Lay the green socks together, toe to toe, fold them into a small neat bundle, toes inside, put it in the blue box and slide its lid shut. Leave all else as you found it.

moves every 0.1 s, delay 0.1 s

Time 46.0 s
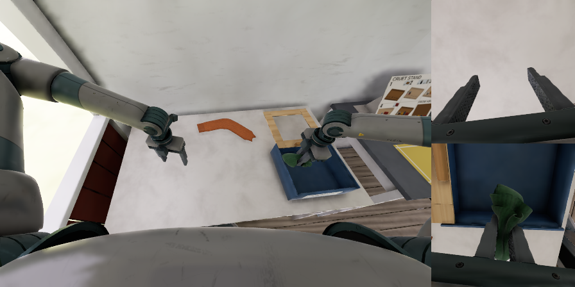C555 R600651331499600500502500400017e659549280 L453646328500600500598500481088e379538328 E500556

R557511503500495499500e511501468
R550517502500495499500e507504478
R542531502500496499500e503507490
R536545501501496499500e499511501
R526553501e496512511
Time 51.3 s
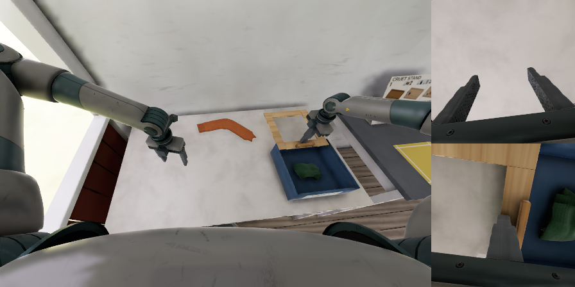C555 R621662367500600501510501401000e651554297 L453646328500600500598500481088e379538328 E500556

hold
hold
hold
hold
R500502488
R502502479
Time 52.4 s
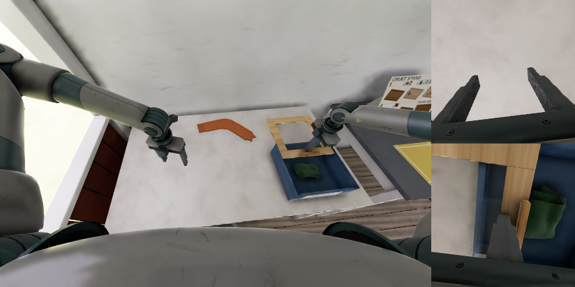C555 R622662351500600501510501401000e658554282 L453646328500600500598500481088e379538328 E500556

R507502427
R507502426
R507502428
R506502434
R505502443
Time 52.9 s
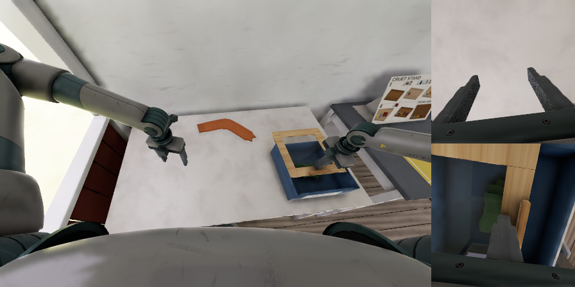C555 R625662324500600501510501401000e665552258 L453646328500600500598500481088e379538328 E500556

R503502457
R502502468
R501502479
R500502484
R500502488
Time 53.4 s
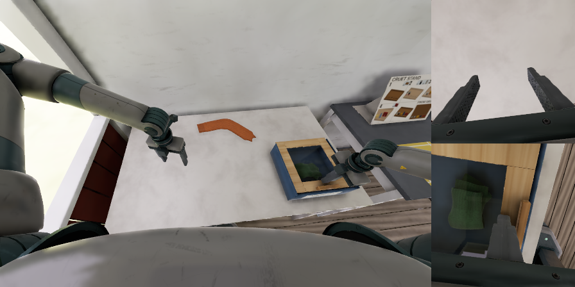C555 R627662310500600501510501401000e666551248 L453646328500600500598500481088e379538329 E500556

R500502489
R500502491
R500502492
R500502492
R500502492
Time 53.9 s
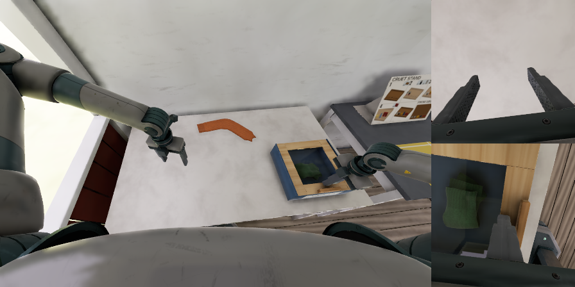C555 R627662308500600501510501401000e666551245 L453646328500600500598500481088e379538328 E500556

hold
hold
hold
hold
R500498496
R500493497
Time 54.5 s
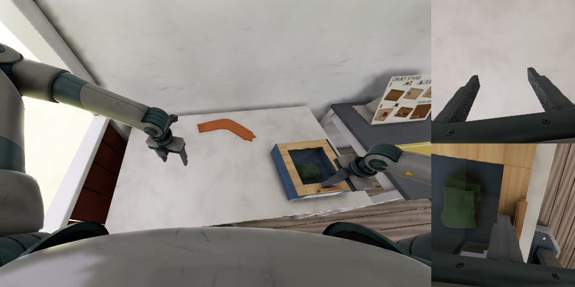C555 R627662307500600501510501401000e667551245 L453646328500600500598500481088e379538328 E500556

R499484500
R499475505
R498467509
R498461512500500500513e499499494
R498457513e499499495
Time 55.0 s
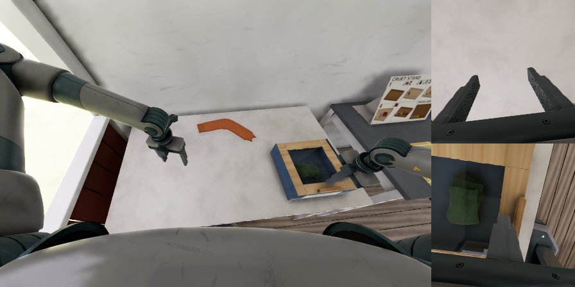C555 R627653309500600500510500401009e667549243 L453646328500600500598500481088e379538328 E500556

R498456513500500500540e500499497
R498456512500500500540e500498499
R498458511500500500540e499498501
R498464509500500500540e500499502
R499472506500500499518
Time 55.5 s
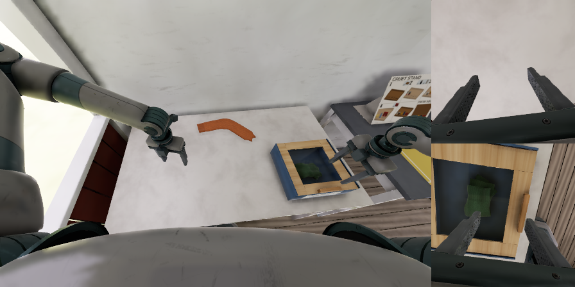C555 R626636314499600501510501401093e667549241 L453646328500600500598500481088e379538328 E500556

R499482503
R499491501
R499496500500500500500
hold
hold
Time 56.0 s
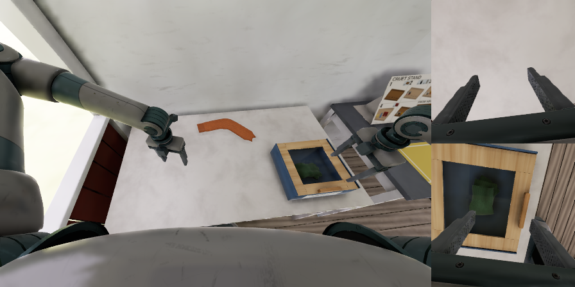C555 R626631315500600500510500401100e667548242 L453646328500600500598500481088e379538328 E500556

hold
hold
hold
hold
hold
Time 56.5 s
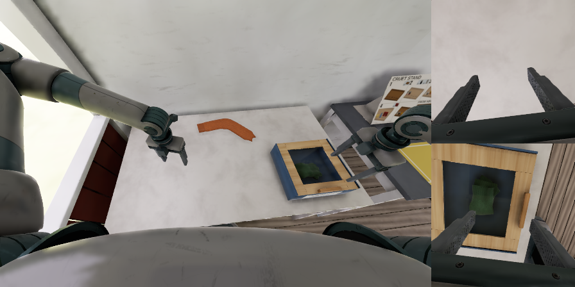C555 R626631315500600500510500401100e667548242 L453646328500600500598500481088e379538328 E500556

hold
hold
hold
hold
hold
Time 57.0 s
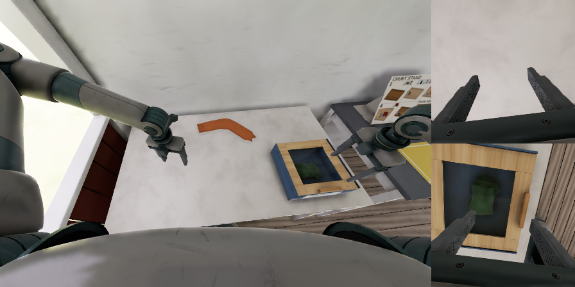C555 R626631315500600500510500401100e667548242 L453646328500600500598500481088e379538328 E500556

done
